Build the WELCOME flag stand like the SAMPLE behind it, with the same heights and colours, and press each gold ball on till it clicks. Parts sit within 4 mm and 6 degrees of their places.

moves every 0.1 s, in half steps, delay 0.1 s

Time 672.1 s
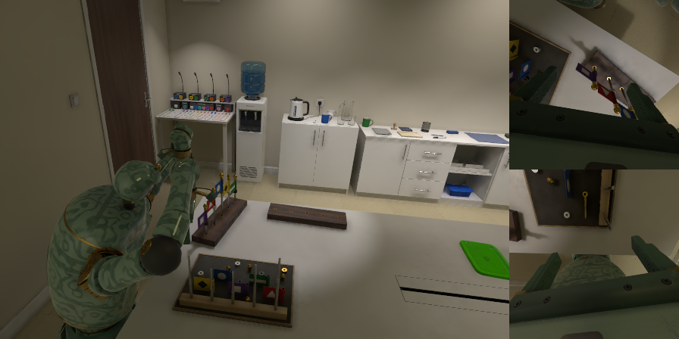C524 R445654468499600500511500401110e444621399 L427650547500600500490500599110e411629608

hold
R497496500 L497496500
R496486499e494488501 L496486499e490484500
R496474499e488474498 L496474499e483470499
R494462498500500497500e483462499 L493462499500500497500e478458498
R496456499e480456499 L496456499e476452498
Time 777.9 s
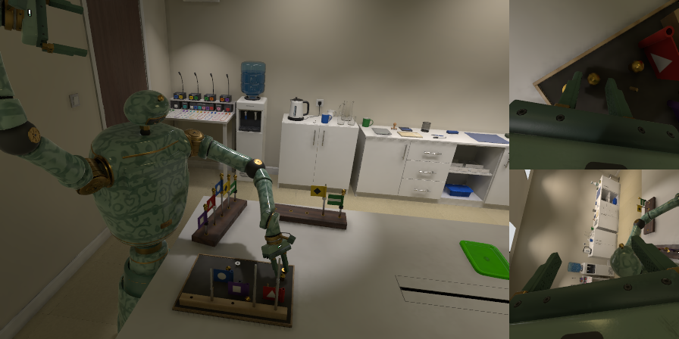C524 R385503474576521562519583448110e352563435 L530718490525591467421500438038e501641574

hold
L500498500
L498500499500502500463
hold
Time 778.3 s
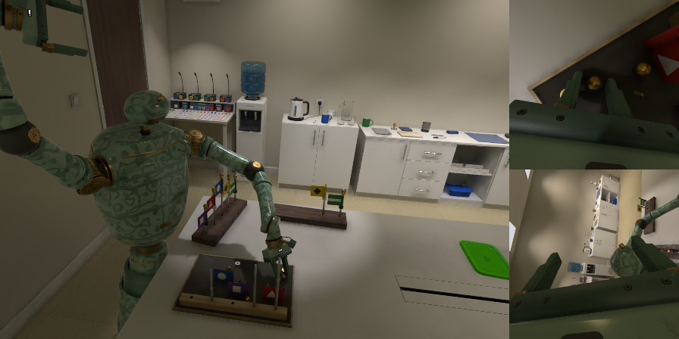C524 R384503474576521562519583448110e352563436 L530721489526591467421500438038e500643573

L500498500500500500500
hold
hold
hold
L511472515500494500500e510478513
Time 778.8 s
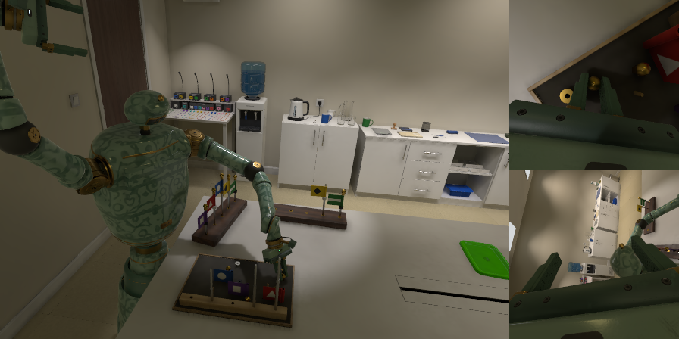C524 R385503474576521562519583448110e352563435 L530721489525591467421500439020e500643572

L529444531500488500500e519462531
L547434549500482500500e520458542
L559438561500478500500
L566442567500474500500
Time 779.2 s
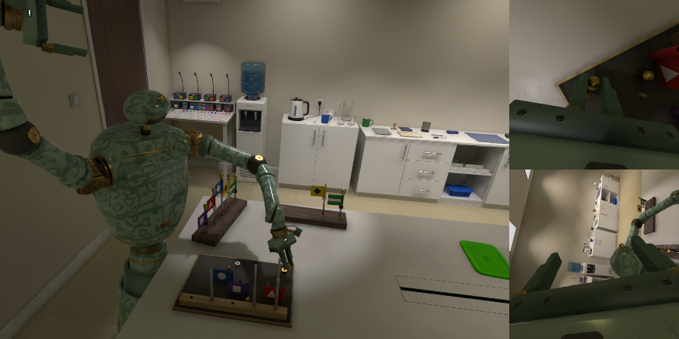C524 R384503474576521562519583448110e352563435 L538710497529591469427500431020e503637578

L568448572500472500500
L570452573500472500500
L568454574500472500500
L566454577500472500500
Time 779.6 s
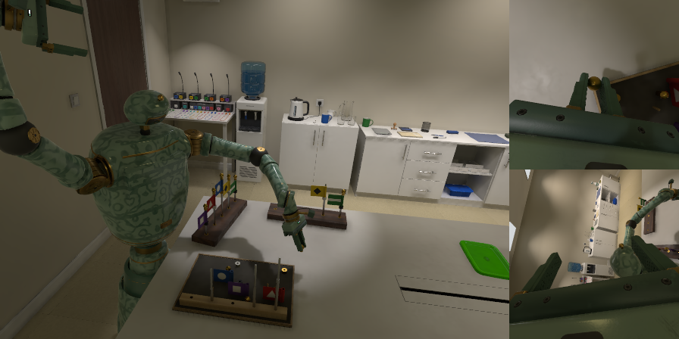C524 R385503474576521562519583448110e352563435 L552700511534591475442500418020e506631588

L562452579500472500500
L558452584500470500500
L554452586500470500500e501470537
L547454588503472500500
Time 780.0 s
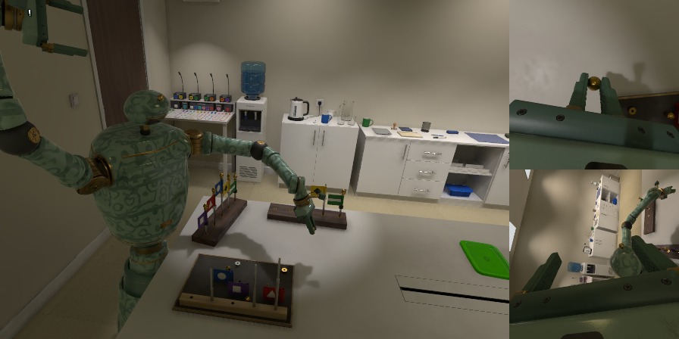C524 R385503474576521562519583448110e352563435 L565690528539591483461499408020e506626597

L542452591503472500500
L535452593500470500500
L529454597500470500500
L524454597500472500500
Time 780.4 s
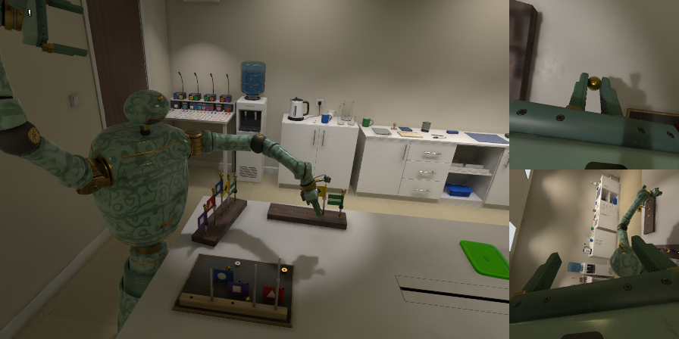C524 R385503474576521562519583448110e352563435 L574680548541591492481500402020e505621606

L521454600500472500500
L518456601500474500500
L517460602500474500500
L520464602500474500500e485482537
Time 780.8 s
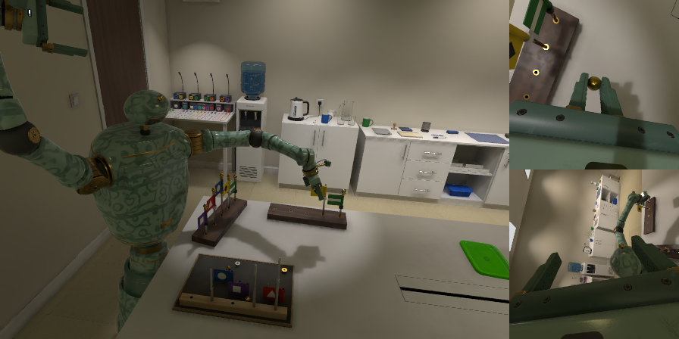C524 R385503474576521562519583448110e352563435 L579671569542591500501499400020e502617616

L521470603502476501500
L526478604502478501500
L528488601500482500500
L526500581501488498500
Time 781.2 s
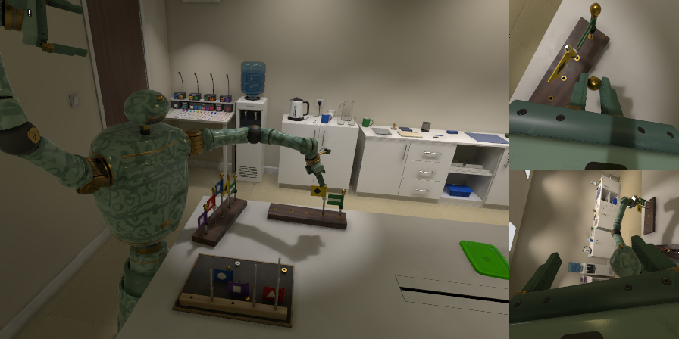C524 R384503474576521562519583448110e352563435 L584665590540591507518500402020e500615623

L521506559
L513506529
hold
L500498500
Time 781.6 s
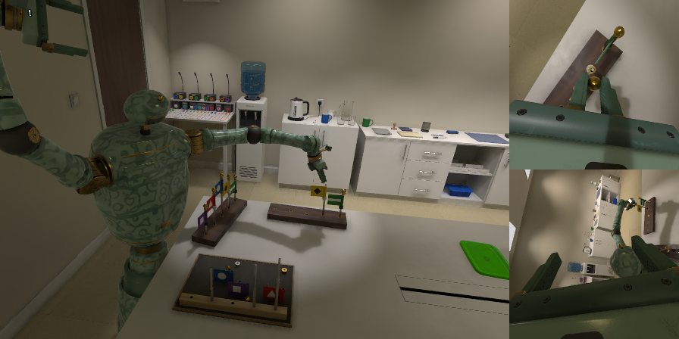C524 R385503474576521562519583448110e352563435 L588666601541591509522500402020e499615624

hold
L502500501
L515504507
L527508512
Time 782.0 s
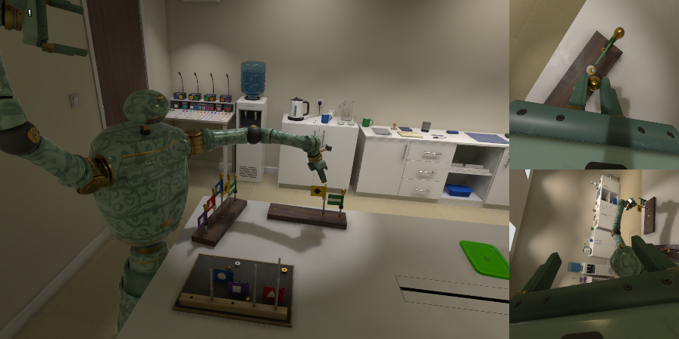C524 R384503474576521562519583448110e352563435 L588666601541591509522500402020e499615624

L524506509
L512502505
L503504503
L499508502
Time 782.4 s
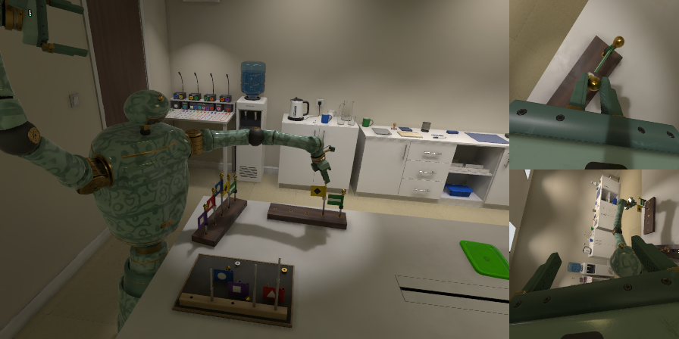C524 R385503474576521562519583448110e352563435 L593668603541591509522500402020e501616620

L499510502
L500510500
hold
hold
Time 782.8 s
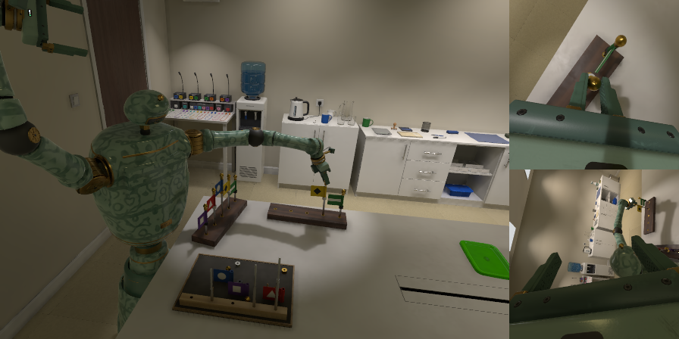C524 R385503474576521562519583448110e352563435 L593670603541591509522500402020e501617619

L499498502
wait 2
L503504500
L506508499
L506510499
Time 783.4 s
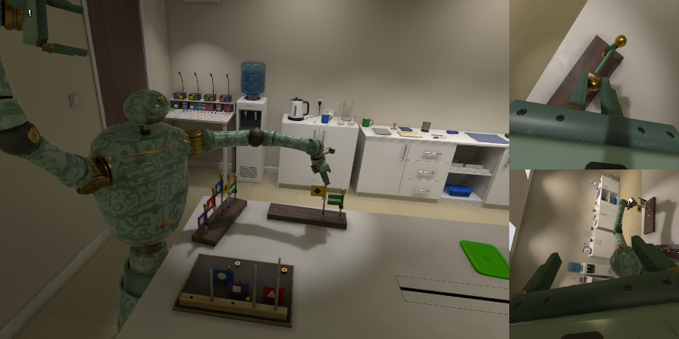C524 R384503474576521562519583448110e352563435 L593670603541591509522500402020e501617619

L506510499
L506514499
L508518499
hold
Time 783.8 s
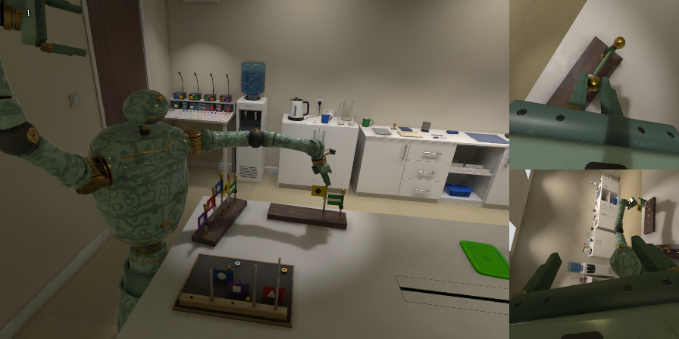C524 R384503474576521562519583448110e352563435 L594671602542590509522500402020e502618617

hold
hold
hold
L502506501499500504500
L500496500499500507500
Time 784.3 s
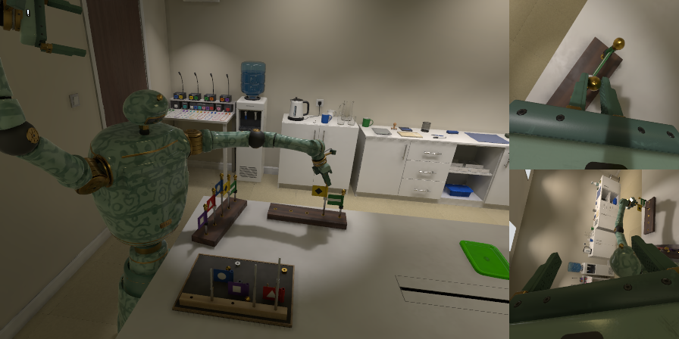C524 R384503473576521562519583448110e352563435 L595671602541591509522500402020e502618616

L500494500500500510500
L497496500498500512500
hold
L497502500
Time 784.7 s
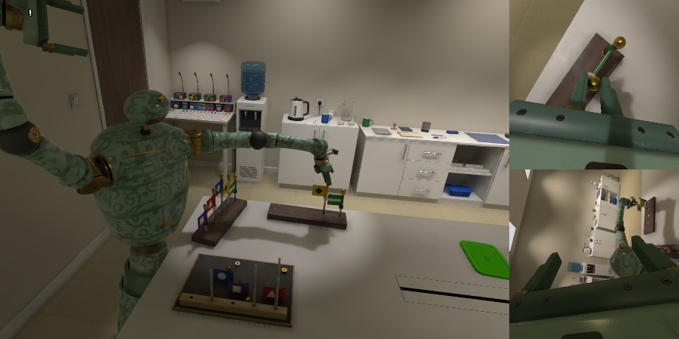C524 R385503474576521562519583448110e352563435 L595671602535593508522501402020e504618611

L499502502500500503500
L499500502500500503517
hold
hold
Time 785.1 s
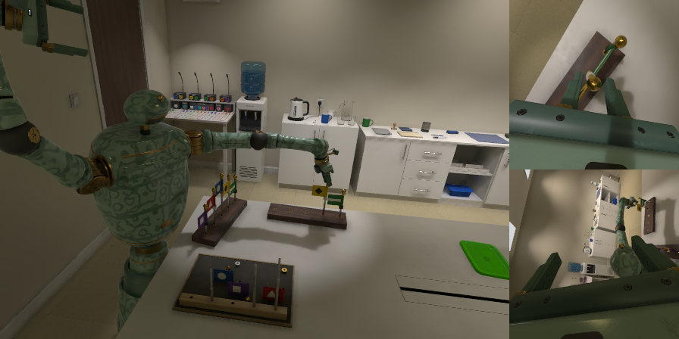C524 R385503474576521562519583448110e352563435 L595671602534594508522501402037e505618609

hold
L500500500
hold
hold
hold
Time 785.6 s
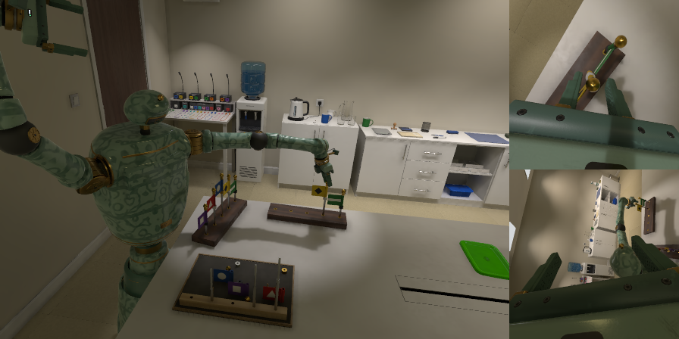C524 R385503474576521562519583448110e352563435 L595671602534594509522501402037e505618609

L495464493498502499500
L492432481500504497500
L485428452499512494500e495466525
L477446421499522494500
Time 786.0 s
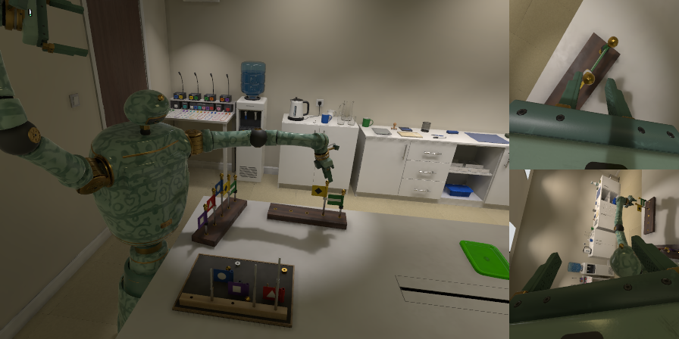C524 R385503474576521562519583448110e352563435 L594662599536593508519501402037e504615611

L471478403498528493500
L470506395499530492500
L470526395499528492500
L470536395498528493500
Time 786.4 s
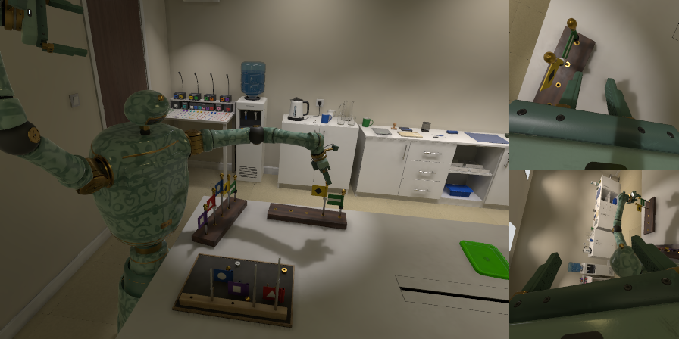C524 R385503474576521562519583448110e352563435 L588659579542591500500500400037e502613616

L469542396498528493500
L469544399498528493500e506514484
L468546401498528493500e507512479
L465542401496528492500
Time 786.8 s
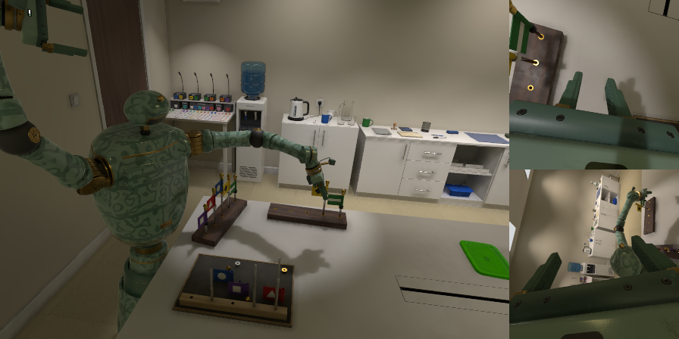C524 R385503474576521562519583448110e352563436 L581669557545589490480499402037e503616613

L461540403496530492500
L456538402496530492500
L454536402495528493500
L449534404495528493500
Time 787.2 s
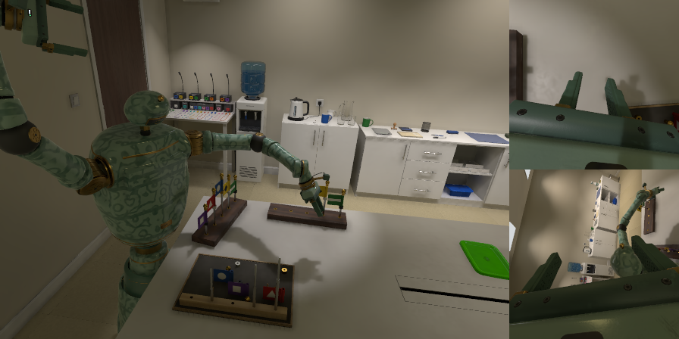C524 R385503474576521562519583448110e352563436 L572677536547586478459499409037e505620608

L445532403495530493500
L441528405495530493500e504514464
L438524408495530493500
L434522407495530493500
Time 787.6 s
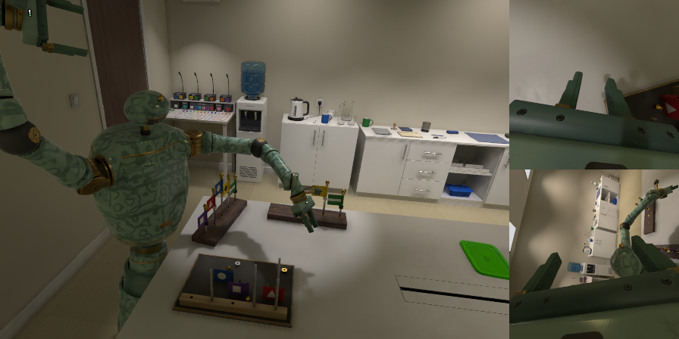C524 R385503474576521562519583448110e352563436 L561684516545582465441498419037e506624601

L430520409495530493500
L429514410492530494500
L426512413492530494500
L423512414492530494500
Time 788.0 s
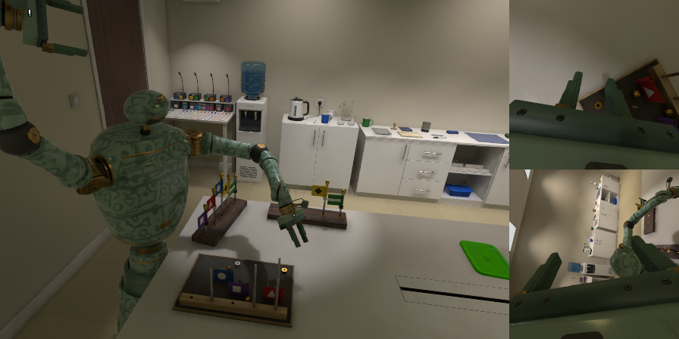C524 R385503474576521562519583448110e352563435 L546688497540579452425498434037e506628592

L423512414494528495500
L425514412494528495500
L427518412493528496500
L433522411493528496500
